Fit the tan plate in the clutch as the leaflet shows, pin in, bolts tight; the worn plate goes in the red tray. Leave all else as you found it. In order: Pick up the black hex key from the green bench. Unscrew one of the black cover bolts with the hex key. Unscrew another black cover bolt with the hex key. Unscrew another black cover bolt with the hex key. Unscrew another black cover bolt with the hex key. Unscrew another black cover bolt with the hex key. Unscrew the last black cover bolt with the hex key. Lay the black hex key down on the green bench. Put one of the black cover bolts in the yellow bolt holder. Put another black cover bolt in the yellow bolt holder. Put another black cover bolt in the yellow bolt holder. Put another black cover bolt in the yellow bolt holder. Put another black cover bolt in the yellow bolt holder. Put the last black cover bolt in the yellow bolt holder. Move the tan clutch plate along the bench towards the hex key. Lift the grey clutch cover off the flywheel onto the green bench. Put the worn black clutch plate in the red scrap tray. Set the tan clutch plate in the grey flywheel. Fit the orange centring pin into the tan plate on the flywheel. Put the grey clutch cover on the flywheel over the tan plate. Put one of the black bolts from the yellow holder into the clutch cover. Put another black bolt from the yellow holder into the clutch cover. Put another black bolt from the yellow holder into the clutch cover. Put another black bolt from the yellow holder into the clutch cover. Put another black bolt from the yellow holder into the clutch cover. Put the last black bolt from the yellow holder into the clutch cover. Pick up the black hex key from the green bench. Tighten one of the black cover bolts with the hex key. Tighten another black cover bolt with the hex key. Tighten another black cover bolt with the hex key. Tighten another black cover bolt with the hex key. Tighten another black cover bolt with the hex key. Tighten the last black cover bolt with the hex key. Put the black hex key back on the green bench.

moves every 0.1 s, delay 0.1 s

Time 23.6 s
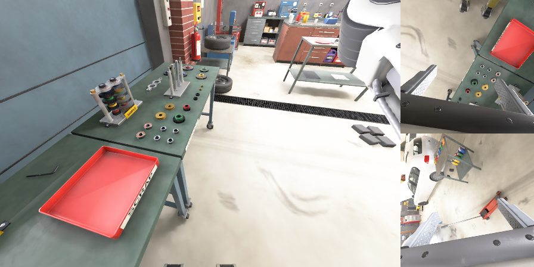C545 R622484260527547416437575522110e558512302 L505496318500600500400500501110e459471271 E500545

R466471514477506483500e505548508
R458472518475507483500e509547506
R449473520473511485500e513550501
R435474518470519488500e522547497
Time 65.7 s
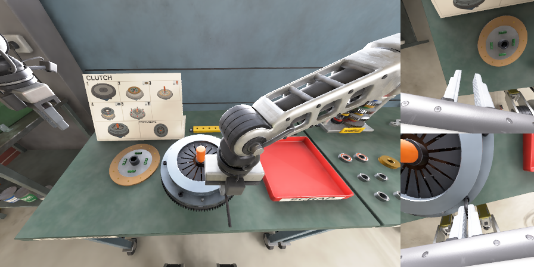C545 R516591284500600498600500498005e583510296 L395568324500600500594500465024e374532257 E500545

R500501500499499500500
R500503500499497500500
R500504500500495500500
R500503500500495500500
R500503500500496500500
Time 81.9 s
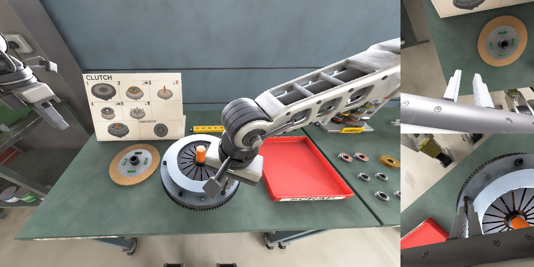C545 R517590288500600500409500540005e585512295 L395568324500600500594500465024e374532257 E500545

hold
hold
R500502499
R500504499
R500504499500496500500
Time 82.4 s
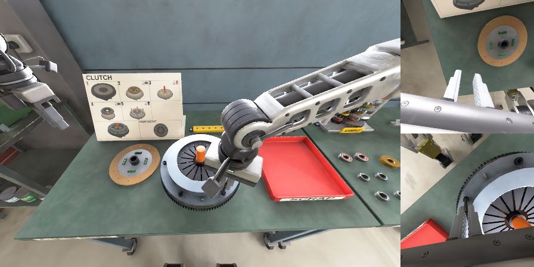C545 R517591288500600500409500541005e585513296 L395568324500600500594500465024e374532257 E500545

R499502500500491500500
R499501500500489500500
R499501500500489500500
R499501500500488500500
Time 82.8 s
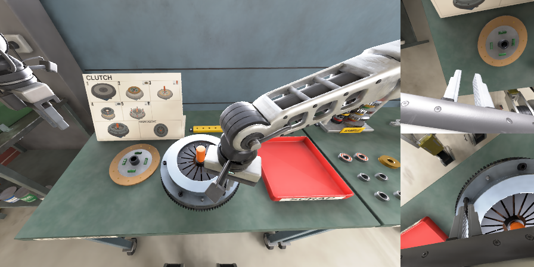C545 R517591288500600500404500529005e584513296 L395568324500600500594500465024e374532257 E500545

R499501500500488500500
R500501500500489500500
R500501499500489500500
R500501499500488500500
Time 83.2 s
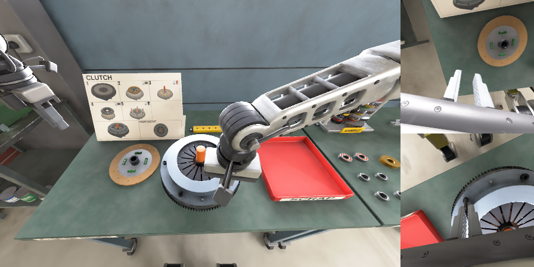C545 R516591288500600500401500512005e584514296 L395568324500600500594500465024e374532257 E500545

R499501500499488500500
R499501500499489500500
R500501500500489500500
R500501500501491500500
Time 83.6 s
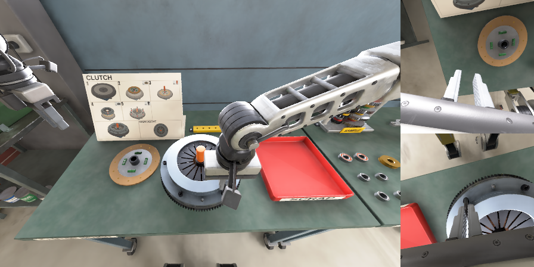C545 R516591288500600500400500495005e584514296 L395568324500600500594500465024e374532257 E500545

R500501500500495500500e498497500
R500501500500496500500
R500501500500496500500
R500501500500496500500
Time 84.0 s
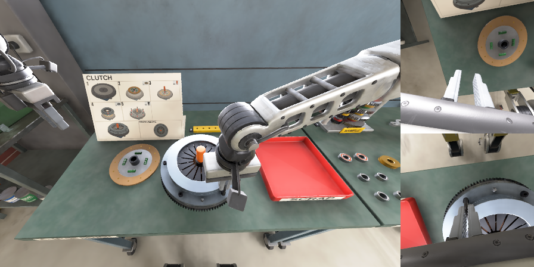C545 R516592288500600500401500486005e584514296 L395568324500600500594500465024e374532257 E500545

R500501500500496500500
R500501500500493500500
R500501500500490500500
R500501500500489499500
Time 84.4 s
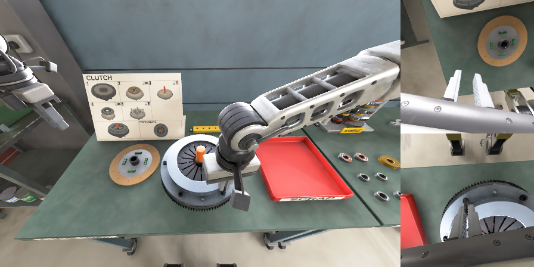C545 R516591288500600500403500477005e584514297 L395568324500600500594500465024e374532257 E500545

R500501500500489499500
R500501500500489500500
R500501500500488500500
R500501500500488500500
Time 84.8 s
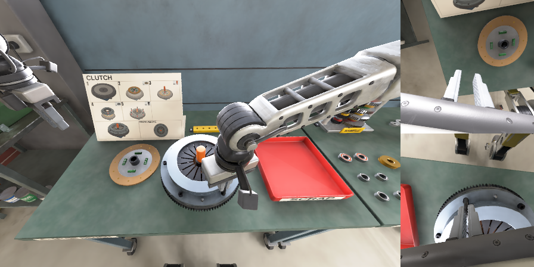C545 R515591288500600500407500463005e583514297 L395568324500600500594500465024e374532257 E500545

R499501500500489500500
R499501500500489500500
R500501500501489500500
R500501500501488500500
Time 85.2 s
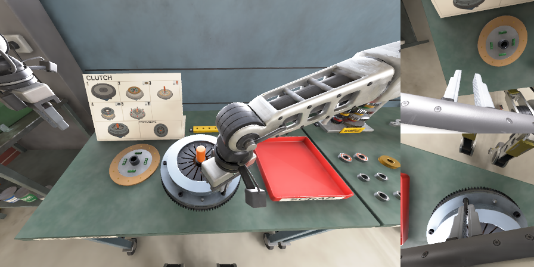C545 R515592287500600500415500448005e583515297 L395568324500600500594500465024e374532257 E500545

R500501500500488500500
R500501500500489500500
R500501500500489500500e498498500
R500501500500491500500
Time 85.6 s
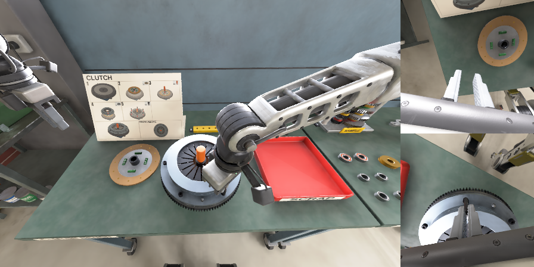C545 R515591287500600500426500432005e583515297 L395568324500600500594500465024e374532257 E500545

R500501501500495500500
R500501501500496500500
R500501501500496500500
R500501500501496500500
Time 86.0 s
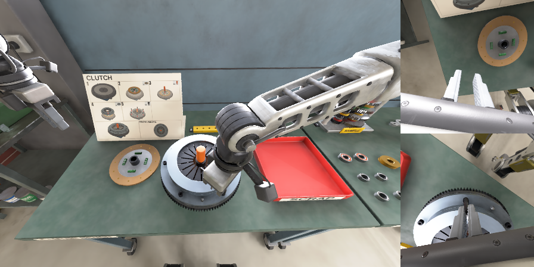C545 R515592287500600500433500426005e583515297 L395568324500600500594500465024e374532257 E500545

R500501500501496500500
R500501500500493500500
R500501500500490500500
R500501500500489500500
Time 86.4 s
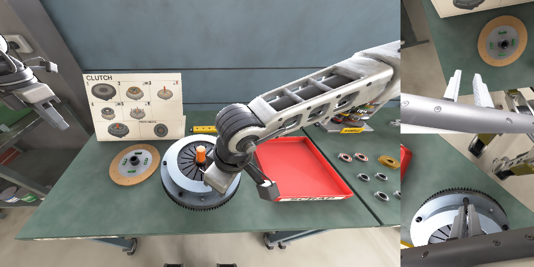C545 R515592287500600500440500420005e582515297 L395568324500600500594500465024e374532257 E500545

R500501500500490500500
R500502501500497500500
R500502501500505500500
hold
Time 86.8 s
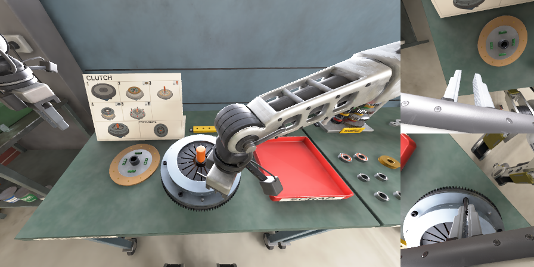C545 R514592287500600500446500416005e582515297 L395568324500600500594500465024e374532257 E500545

hold
hold
R500497500
R500494501501504500500
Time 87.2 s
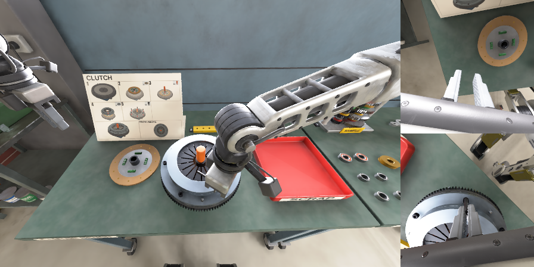C545 R514591287500600500444500417005e582515297 L395568324500600500594500465024e374532257 E500545

R501495502501521501500
R501498502502539502500e502494497
R502500502502547501500
R503501502500549500500
